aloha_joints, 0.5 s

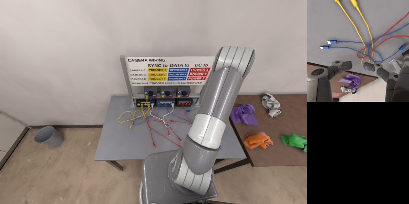R joints 30 43 -15 133 2 -19 -49, 371 -354 132, 18 -35 -92, 94 33 6, 29, tips 0 -27 158, 30 125 157, 0 25 161, -30 125 157. Torso joints 926. Base. Camera 15 146 989, 61 -9 -79, -14 -99 0
[0.529, 0.754, -0.255, 2.315, 0.032, -0.338, -0.863, 0.19, 0.000, -0.027, 0.158, 0.030, 0.125, 0.157, 0.000, 0.025, 0.161, -0.030, 0.125, 0.157, 0.926, 0.000, 0.000, 0.000]

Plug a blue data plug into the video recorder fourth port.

[0.392, 0.885, -0.429, 2.226, 0.393, -0.176, -0.650, 0.19, 0.000, -0.027, 0.158, 0.030, 0.125, 0.156, 0.000, 0.024, 0.161, -0.030, 0.125, 0.157, 0.926, 0.000, 0.000, 0.000]
